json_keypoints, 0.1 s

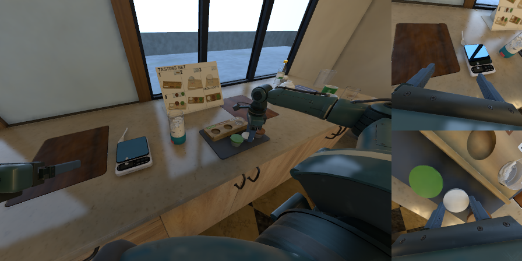R 402 -501 39, -1 -2 -100, 77 -64 1, 57. L 483 187 152, 68 -35 -64, -45 -89 0, 100. Base. Camera 105 -42 445, 69 -38 -62, -48 -88 0
{"right": {"points": [402.9, -499.5, 158.8, 372.7, -476.6, 38.6, 431.8, -526.1, 39.0]}, "left": {"points": [400.6, 229.0, 229.5, 455.6, 133.7, 152.7, 509.7, 240.6, 152.3]}, "base": [0.0, 0.0, 0.000]}

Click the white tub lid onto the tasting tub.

{"right": {"points": [407.1, -503.7, 191.3, 382.6, -482.1, 71.0, 433.1, -526.7, 71.6]}, "left": {"points": [400.6, 229.0, 229.6, 455.6, 133.8, 152.8, 509.7, 240.7, 152.5]}, "base": [-0.1, -0.1, 0.000]}
